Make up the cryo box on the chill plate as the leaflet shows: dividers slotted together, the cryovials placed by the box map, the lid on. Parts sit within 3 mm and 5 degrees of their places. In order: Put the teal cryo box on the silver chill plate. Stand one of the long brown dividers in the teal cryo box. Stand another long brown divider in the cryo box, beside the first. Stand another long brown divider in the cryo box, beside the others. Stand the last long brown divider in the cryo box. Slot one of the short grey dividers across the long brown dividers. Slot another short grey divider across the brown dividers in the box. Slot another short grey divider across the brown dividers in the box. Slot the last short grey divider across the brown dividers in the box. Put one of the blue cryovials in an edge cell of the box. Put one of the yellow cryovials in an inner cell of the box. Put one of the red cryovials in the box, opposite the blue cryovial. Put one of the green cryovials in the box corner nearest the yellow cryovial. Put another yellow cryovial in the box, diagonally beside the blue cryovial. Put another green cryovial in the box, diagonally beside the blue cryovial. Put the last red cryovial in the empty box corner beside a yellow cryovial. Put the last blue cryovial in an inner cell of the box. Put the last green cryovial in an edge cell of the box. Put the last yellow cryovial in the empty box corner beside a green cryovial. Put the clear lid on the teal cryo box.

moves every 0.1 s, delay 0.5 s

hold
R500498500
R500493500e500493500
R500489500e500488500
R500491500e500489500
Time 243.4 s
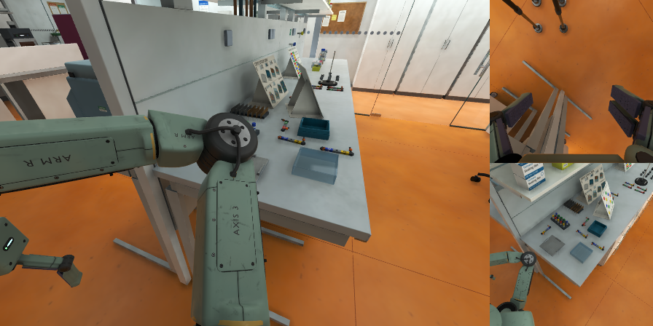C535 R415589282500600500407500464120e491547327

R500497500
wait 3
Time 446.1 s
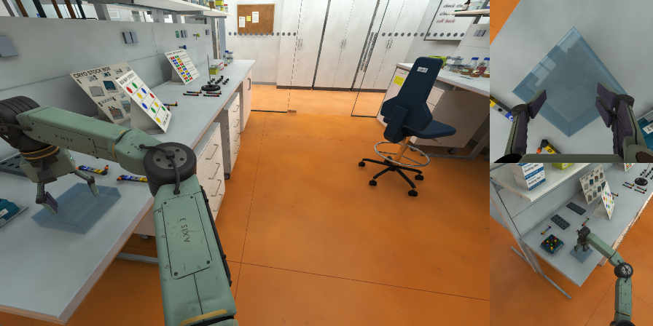C535 R379602349500600500420500440085e464562327

R543503495
R545503494
R543503493499499499500
R536503495e538494500
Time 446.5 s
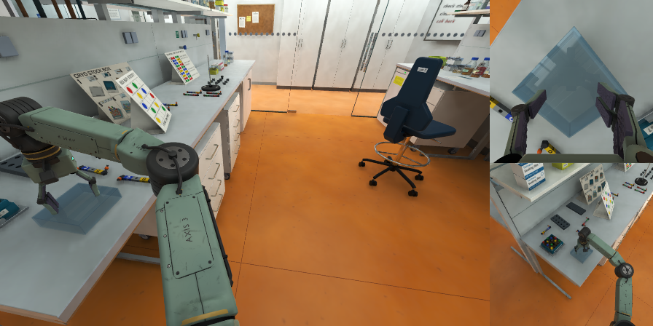C535 R382602348500600500420500440085e470562329

R527503496499499499500e529488497
R516503498e516490497
Re505497499
hold
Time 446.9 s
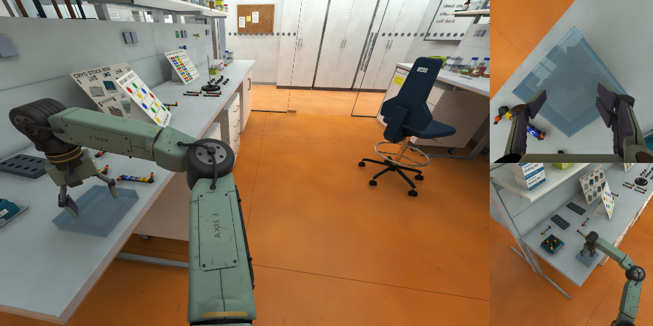C535 R399602346499600501421500439086e489562332

hold
R501494500499501502490
R501485500499503505490
R504482499498506510485
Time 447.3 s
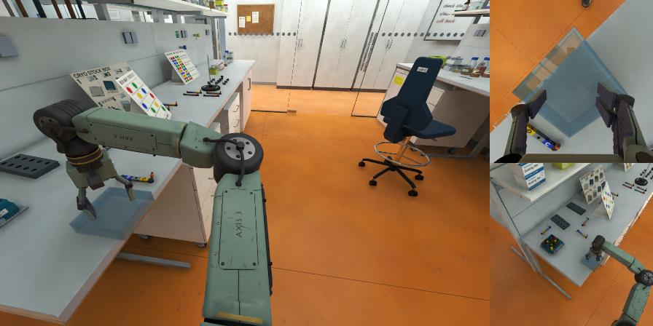C535 R408602344499600500421500438085e496558331

R508484498496508514500
R513489498495509515500
R515493498496509515500
R516495497496509515500
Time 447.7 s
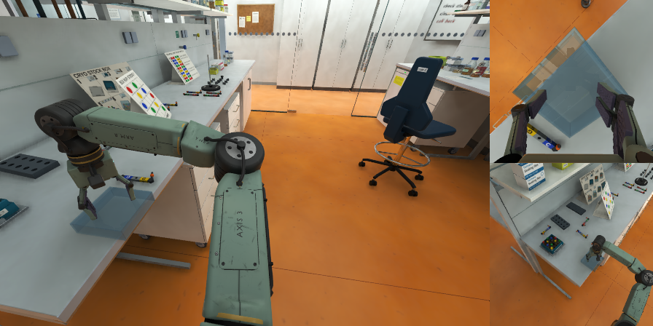C535 R409600344497600499421497439083e498557330

R517496497496509515500
R518498497495509515500
R518499497495509515500
R518499497496509515500
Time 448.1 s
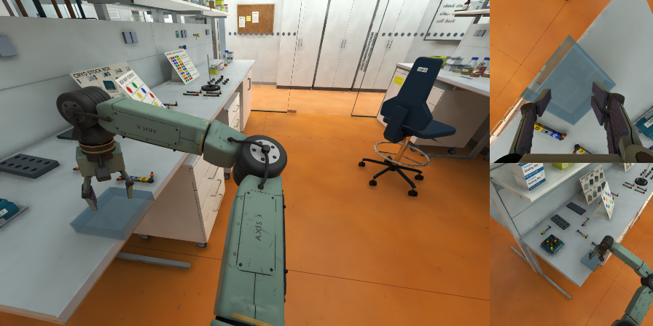C535 R413594344478597496416479450070e514562330

R518499497496508516500
R518500498495508516500
R518500498495509515500
R517501497496509514500
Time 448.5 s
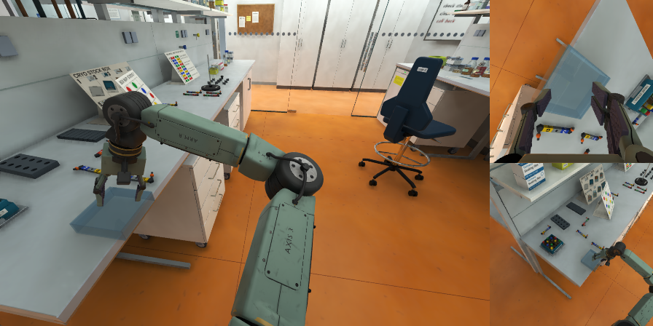C535 R420593342456589495418457463070e532572326

R517502497496509515500
R518504498496508515500
R517506498496508515500
R515510498496509515500
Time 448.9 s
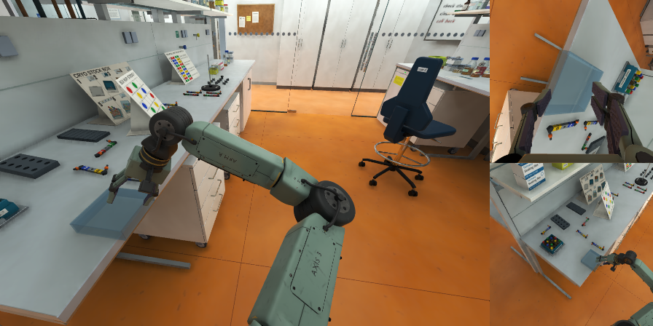C535 R428592341436576497426437477070e547587317

R511513498495509515500
R505515500496509515500
R501517501496508515500
R498518500497506510500
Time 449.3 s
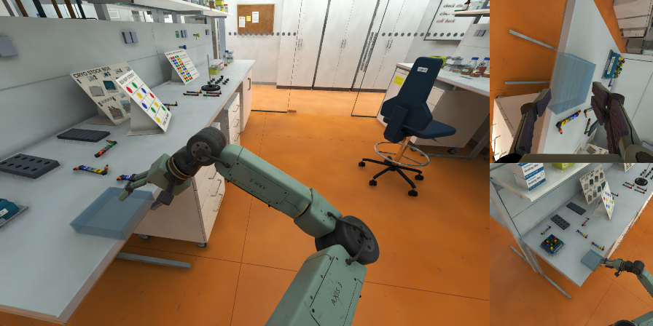C535 R436594340420561503440421490070e557604305

R497519500499503505500
R496513500500501502500
R497506501
R498502501
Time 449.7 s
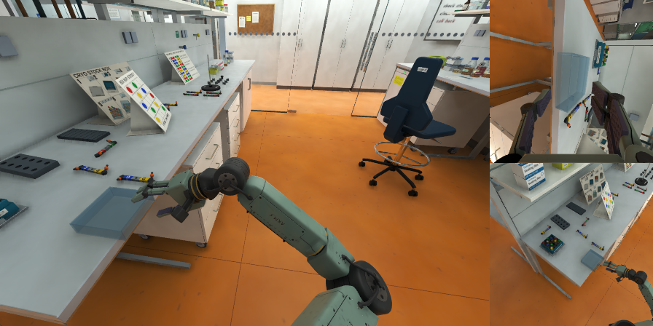C535 R439599340410541512459409502070e559625291

hold
hold
hold
R492502501500500500486
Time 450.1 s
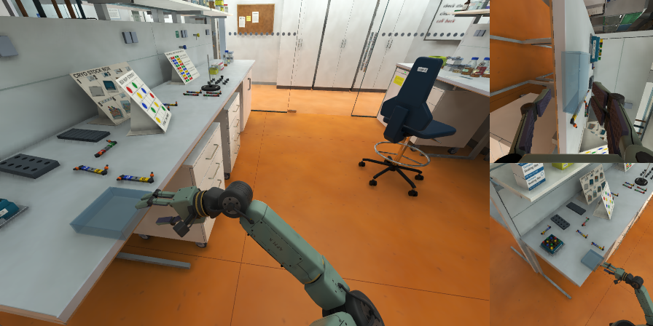C535 R438605340407534515466406505070e558632286

R483505502
R480506502
R483506502
R488504502
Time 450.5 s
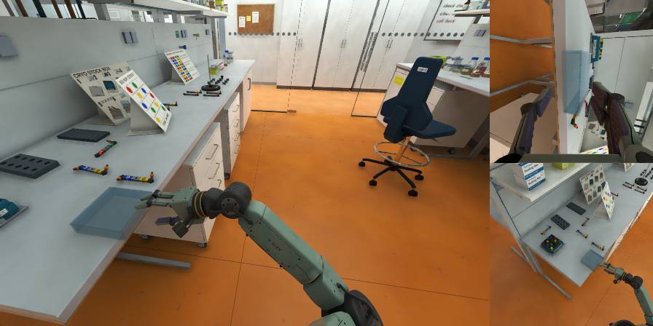C535 R438606340407534515466406505070e558632287

R491503502
R495502501
hold
hold
